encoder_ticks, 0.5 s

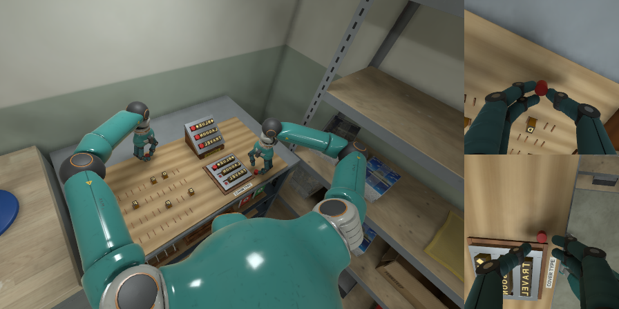R joints 67 72 -49 115 -95 93 33, 424 -267 916, 0 -1 -100, -92 -40 0, 31, tips 0 -25 145, 12 24 146, -12 23 146. L joints 100 40 -86 55 -80 81 -18, 618 166 911, 0 0 -100, 60 -80 1, 11, tips 0 15 144, 12 -16 147, -12 -10 145. Torso joints 464. Base. Camera -44 157 1657, 57 -34 -75, -38 -92 14
2806,2870,1485,3361,969,3108,2422,31,0,-25,145,12,24,146,-12,23,146,3182,2503,1068,2679,1137,2965,1847,11,0,15,144,12,-16,147,-12,-10,145,464,0,0,2048

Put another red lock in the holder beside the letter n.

2806,2870,1485,3361,969,3108,2421,31,0,-25,145,12,24,146,-12,24,146,3224,2469,1097,2824,1150,3008,1732,1,0,9,142,12,-7,144,-12,-10,144,464,0,0,2048
